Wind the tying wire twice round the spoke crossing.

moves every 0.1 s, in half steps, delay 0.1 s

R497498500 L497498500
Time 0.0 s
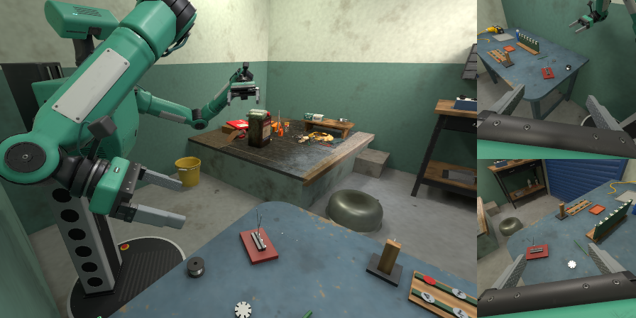C524 R475559332585548522527497404110e463478386 L506543489498540409401508506110e442582568

R497494500 L497494500
R499486501e501490504 L497486500e501488499
R497474503e503476503 L497474503e501476499
R496462501e503466503 L497464503e499464499
R496454501e501460504 L496454501e501458499
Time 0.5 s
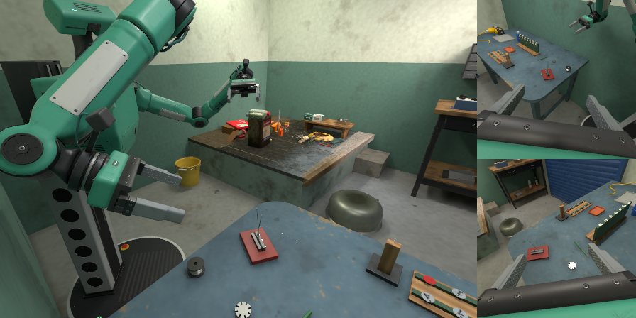C524 R475555332585548522527497404110e463475386 L506539489498540409400508506110e442579568

R499446501e499454510 L497446500e504450499
R499446501e499454510 L497446500e504450499
R497452500e501458504 L499454501e501456499
R497458500e501460501 L497458503e501458499
R497458500e501460504 L497458500e501460499
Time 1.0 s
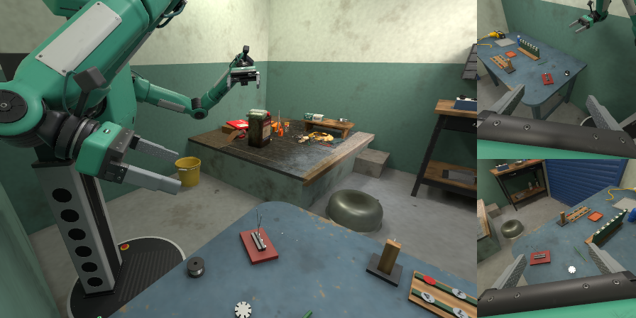C524 R475542332585548522527497404110e462463387 L506526489497540409400508506110e442566568

R497458503e501462504 L497458500e501460499
R497458503e503462503 L496458501e501460499
R497458500e503460503 L496456501e501458499
R497456500e503460503 L497456500e501458499
R497456500e503460503 L499458501e501458499
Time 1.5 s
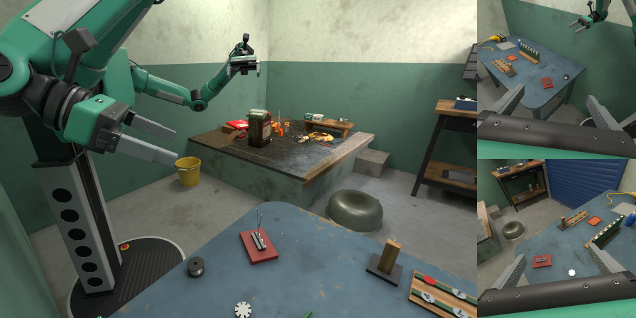C524 R475531332585548522527497404110e462452387 L506515489497540409400508506110e442555568

R496456501e501460504 L497458503e501458499
R497460503e503462503 L496460501e501460499
R497458503e503460503 L496458501e500460497
R497456500e503458503 L497456500e503456497
R497458500e501460501 L497458500e501458499
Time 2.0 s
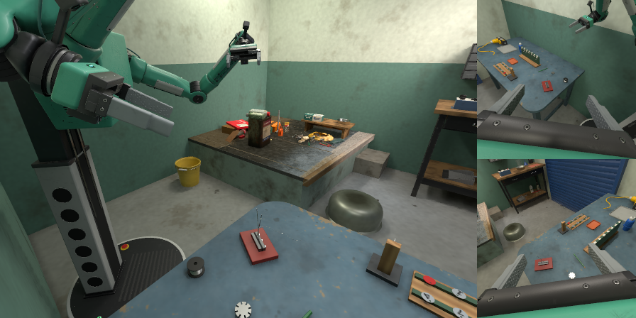C524 R475520332585548522527497404110e462440387 L506504489498540409400508506110e442544568

R497466500e504466499 L497466500e499464499
R496478501e504478499 L497478503e499476499
Re504492501
R499496501
hold
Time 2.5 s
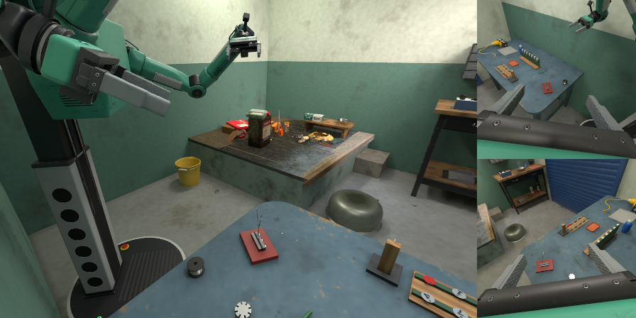C524 R474514332585548522527497404110e463433385 L506498489497541409401508506110e442537568

hold
hold
R504502504480490497500e490486510
R514510508458478497494e494488525
R527516513432464497500e519516552
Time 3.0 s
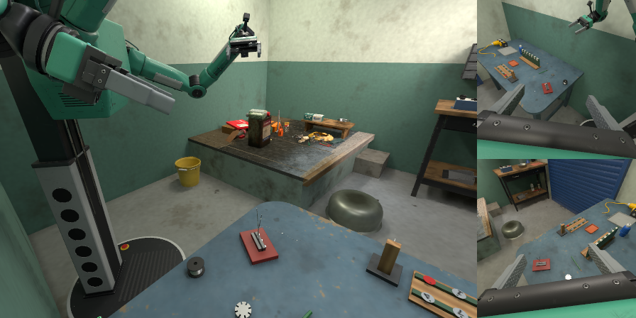C524 R476515333584549522532487406109e462431386 L506498489497541409401508506110e442537568

R537524517417452496495
R541528521411444499500
R541530521412440500494
R538530521414438502500
R537530520417434502492
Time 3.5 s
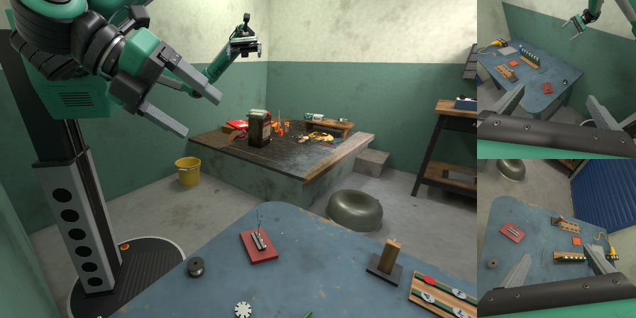C524 R487522337575565516565433465093e471443404 L506499489497540409400508506110e442537568

R538530518418430503500
R540532520422428505493e519582575
R541534521425426507500e512582571
R541536521426424506492
R541536521431422507500
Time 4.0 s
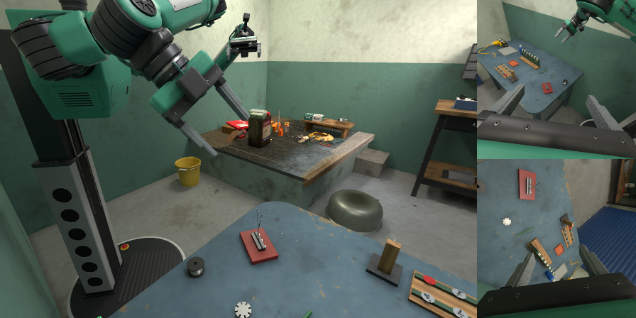C524 R498531342562578508559447560071e478464424 L506498489498540409400508506110e442537568

R541538521432420509492
R543540522435416512500e495584551
R543540522438414512492
R544542524441412512500
R544546524445410513493
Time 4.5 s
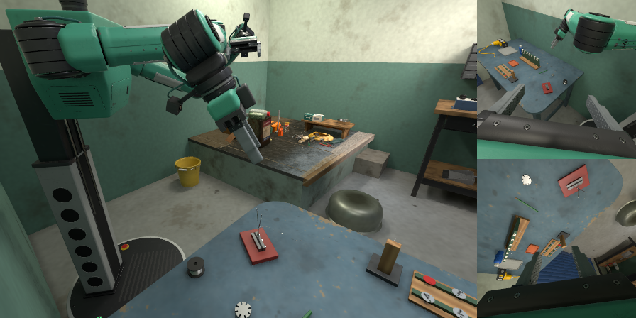C524 R511541347549587500493504600054e477488438 L506498489497540409401508506110e442537568

R545548525448408513500e486578526
R547550527451408510494e485572521
R547552530452406509500e483570517
R548556531453404510495
R550560532456404507500
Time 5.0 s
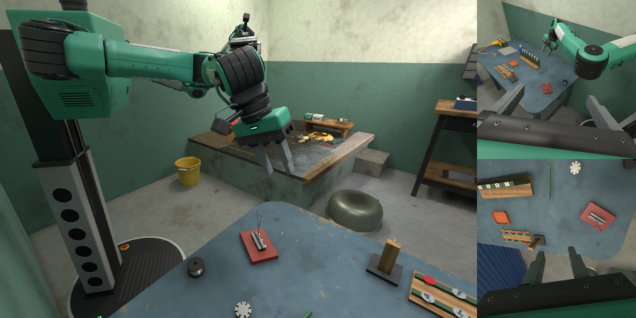C524 R525555354540592495420537547036e474509445 L506498489498540409400508506110e442537568

R548566531459404507496e473608493
R547570532462406504500e459650473
R544574532465410504500e446670452 L497498497
R538572530469418503500e442658434
R534568528472426503500e435654398
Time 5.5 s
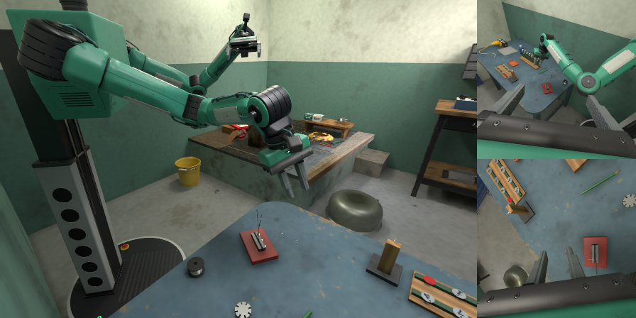C524 R539573363537592493416530456032e464542441 L506498489498540409400508506110e442537568

R530572530476428507500e429650353
R527584532477424514497e436620318
R520592534483424520500e454572305
R514592534489428523500e477526311
R507586532493436521500e497490327
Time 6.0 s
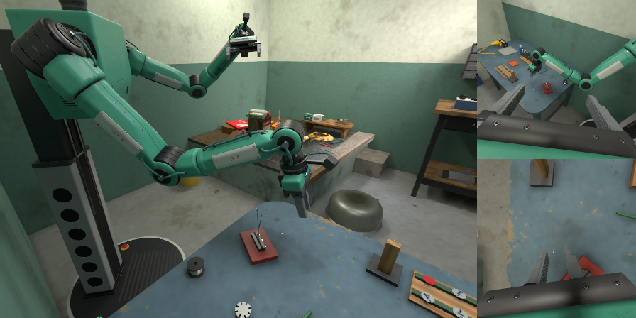C524 R548596373528596495464506407029e447575402 L506498489498540409401508506110e442537568

R503578528497444520500e512462349
R499570524499452516500e522448375
R497562520499460510500e528438398
R496548516500470506500e528442426
R496532507501482501500e524454453
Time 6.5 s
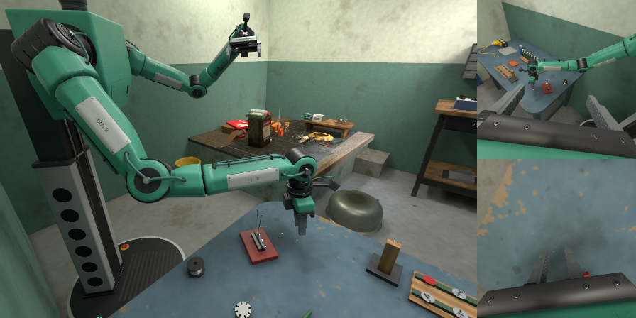C524 R549617382513599499510497401029e449566365 L506498489498540409400508506110e442537568

R499514504503492500500e515472476
hold
R500494500501500499500
hold
hold
hold
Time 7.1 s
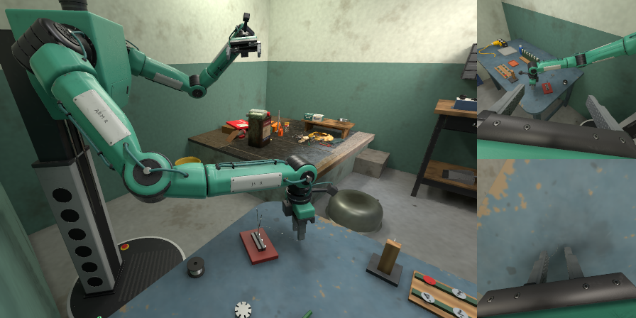C524 R549621382512599500517498401029e451560358 L506498489497540409401508506110e442537568

hold
R497494503
hold
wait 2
R503514500501514501495
R507528499503524500500
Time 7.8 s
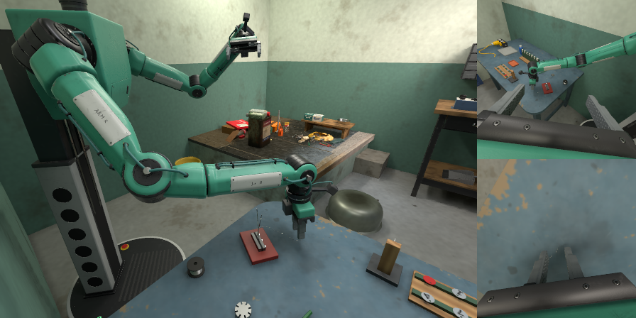C524 R549621382512599500517498401029e451560358 L506498489498540409400508506110e442537568

R504528501501518499500
R500518500
R497510500
R497506500500500500500
hold
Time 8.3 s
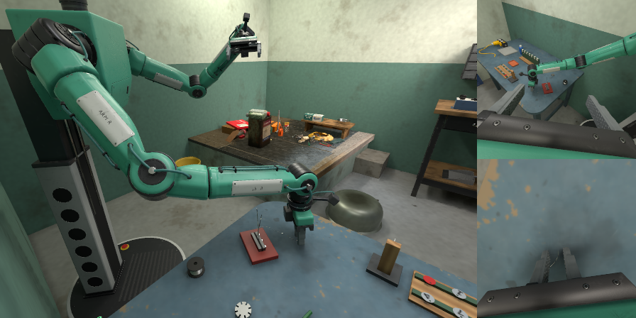C524 R550627382513599500505500400024e452562361 L506498489497540409400508506110e442537568

hold
R499496501500500500476
hold
hold
hold
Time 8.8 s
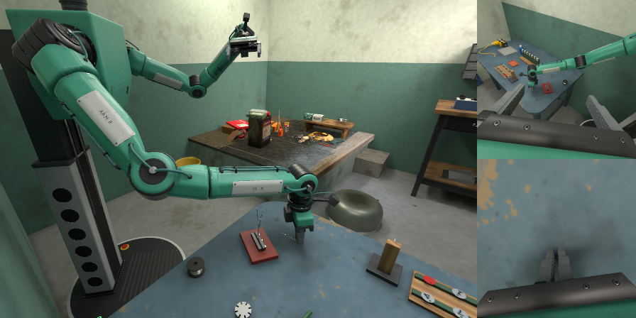C524 R550628382512599501504500400000e452562362 L506498489497540409400508506110e442537568

hold
hold
hold
R497498500
R496498499
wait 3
R501482501499500493500
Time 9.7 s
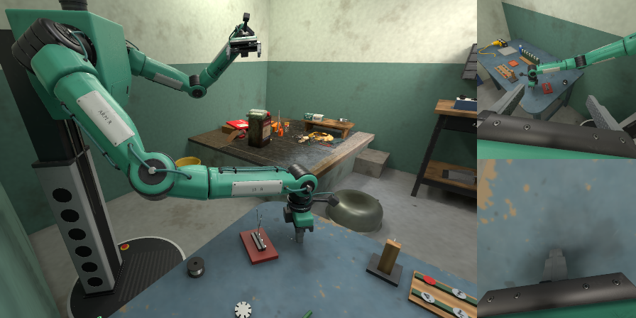C524 R550628382512599501504500400000e452562361 L506498489497540409401508506110e442537568

R504462501497500486500
R513444501497500477500
R524432504497500472500
R538432510497500469500
R550442513497500469500
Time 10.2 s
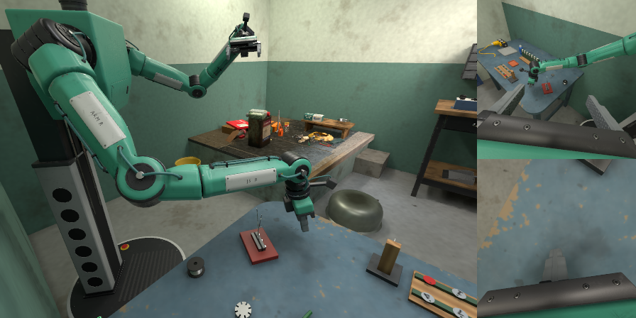C524 R554615383530595498504497400000e448562355 L506498489497540409401508506110e442537568

R545462514497500475500
R534478511497500483500
R517490506
R504494501500500497500
hold
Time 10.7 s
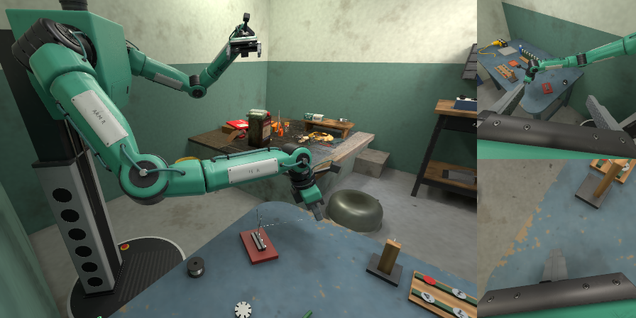C524 R564608385545589496503494400000e450561356 L506498489497540409400508506110e442537568

R497496500
R499496499501502499500
R500496477507514499500
R501496450513530499500
R497496421524552498500
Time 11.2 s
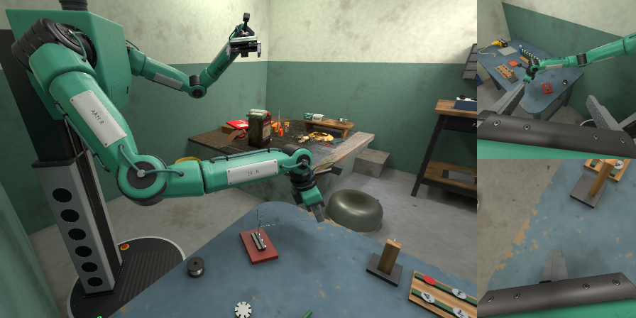C524 R564608381546589496496498400000e449561355 L506498489497540409400508506110e442537568

R490498400534570497500e479512487
R478498394537580497500
R467500403537582500500
R457498412535584498500
R449500421534584500500
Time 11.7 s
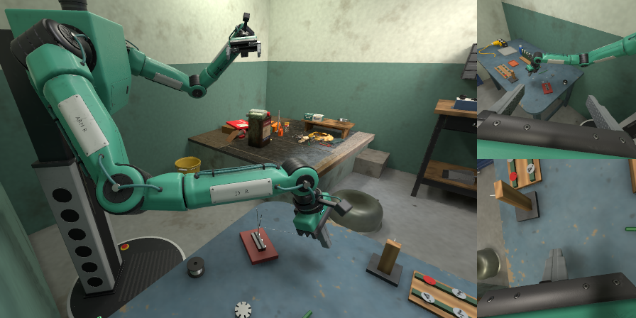C524 R559608356544590495435528429000e442564350 L506498489498540409401508506110e442537568

R442500428533584501500e460526497
R433500434534586503500e458530503
R423500441533586504500e452532503
R414500445531586503500e446534506
R401500455528586503500e438538512
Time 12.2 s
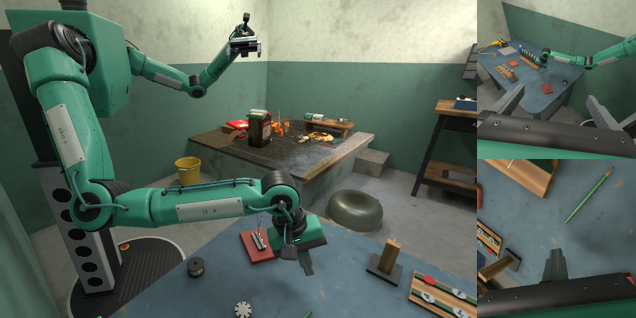C524 R541608337539592492408539507000e428571347 L506498489497540409400508506110e442537568

R392500466525584503500e432542520
R385500479523578503500e428544530
R383500493520572503500e425544538
R383498510516566504500e428542547
R384498526514560506500e431540555
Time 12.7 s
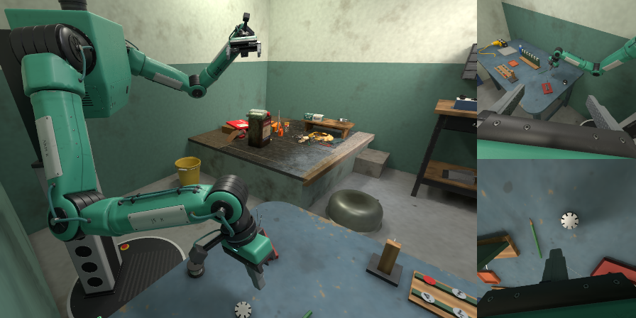C524 R512609330531594489440529575000e408583354 L506498489497540409401508506110e442537568

R388498541513554504500e435536565
R394498556513548504500
R401498568513542507500
R411498581513536507500
R425498592511528506500
